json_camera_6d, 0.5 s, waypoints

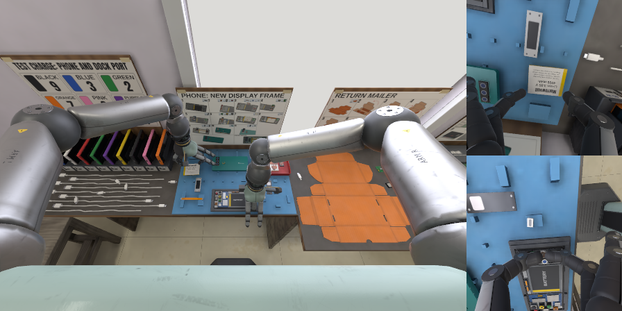R 78 187 740, 0 58 81, -1 81 -58, 2, tips 0 -12 128, 23 97 134, 0 9 130, -23 97 134. L -191 33 804, 0 59 81, -100 8 -6, 61, tips 0 40 145, 23 -103 129, 0 -38 147, -23 -103 129. Base. Head 0 54. Camera 720, 0 -59 -81
{"right": {"position": [0.078, 0.187, 0.740], "rotation": [1.000, 0.006, -0.002, -0.006, 0.812, -0.584], "gripper": 0.002, "thumb": [0.000, -0.012, 0.128], "index": [0.023, 0.097, 0.134], "middle": [0.000, 0.009, 0.130], "ring": [-0.023, 0.097, 0.134]}, "left": {"position": [-0.191, 0.033, 0.804], "rotation": [0.097, 0.805, -0.585, -0.995, 0.079, -0.057], "gripper": 0.061, "thumb": [0.000, 0.040, 0.145], "index": [0.023, -0.103, 0.129], "middle": [0.000, -0.038, 0.147], "ring": [-0.023, -0.103, 0.129]}, "base": [0.000, 0.000, 0.000], "head": [-0.001, 0.941]}

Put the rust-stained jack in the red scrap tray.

{"right": {"position": [0.078, 0.186, 0.737], "rotation": [1.000, 0.006, -0.002, -0.006, 0.811, -0.585], "gripper": 0.000, "thumb": [0.000, -0.008, 0.127], "index": [0.023, 0.088, 0.141], "middle": [0.000, 0.002, 0.127], "ring": [-0.023, 0.090, 0.139]}, "left": {"position": [-0.191, 0.033, 0.804], "rotation": [0.097, 0.805, -0.586, -0.995, 0.079, -0.056], "gripper": 0.061, "thumb": [0.000, 0.040, 0.145], "index": [0.023, -0.103, 0.128], "middle": [0.000, -0.039, 0.146], "ring": [-0.023, -0.102, 0.129]}, "base": [0.000, 0.000, 0.000], "head": [0.002, 0.941]}
